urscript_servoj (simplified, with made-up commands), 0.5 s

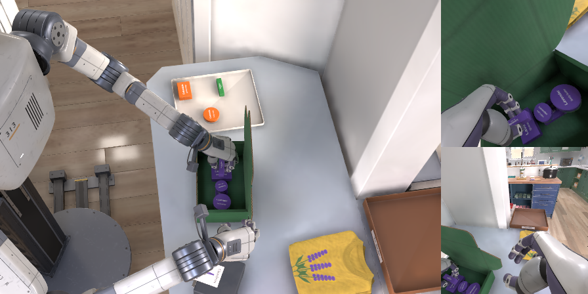R joints 52 26 -47 83 69 -57 32, 636 -17 1140, -19 59 -79, 95 31 -1, 26, tips 15 26 124, 23 67 125, 6 67 125, -10 40 67, -22 39 60. L joints 10 25 -25 101 0 -73 47, 530 238 924, 0 0 -100, -95 -30 0, 12, tips 15 -33 124, 24 -59 125, 6 -60 125, -10 -43 56, -22 -42 51. Torso joints 894. Base. Camera 717 -521 2443, -12 47 -87, 96 28 2
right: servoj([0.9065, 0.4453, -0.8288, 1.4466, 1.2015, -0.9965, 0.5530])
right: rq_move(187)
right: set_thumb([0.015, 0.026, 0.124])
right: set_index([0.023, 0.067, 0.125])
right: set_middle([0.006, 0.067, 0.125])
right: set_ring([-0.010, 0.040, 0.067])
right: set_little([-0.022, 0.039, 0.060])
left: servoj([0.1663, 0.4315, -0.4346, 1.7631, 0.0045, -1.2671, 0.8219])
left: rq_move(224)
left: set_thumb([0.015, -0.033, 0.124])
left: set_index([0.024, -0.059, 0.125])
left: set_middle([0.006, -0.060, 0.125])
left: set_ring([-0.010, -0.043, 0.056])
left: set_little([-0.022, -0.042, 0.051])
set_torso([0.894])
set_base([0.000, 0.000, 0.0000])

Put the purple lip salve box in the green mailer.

right: servoj([0.9081, 0.4423, -0.8294, 1.4410, 1.2021, -0.9963, 0.5508])
right: rq_move(188)
right: set_index([0.023, 0.067, 0.126])
right: set_ring([-0.010, 0.040, 0.066])
right: set_little([-0.021, 0.039, 0.060])
left: servoj([0.1492, 0.4155, -0.4421, 1.6904, -0.0218, -1.1842, 0.8353])
left: rq_move(212)
left: set_thumb([0.015, -0.029, 0.124])
left: set_index([0.024, -0.062, 0.125])
left: set_middle([0.007, -0.063, 0.125])
left: set_little([-0.021, -0.041, 0.051])
set_base([0.000, 0.000, 0.0002])
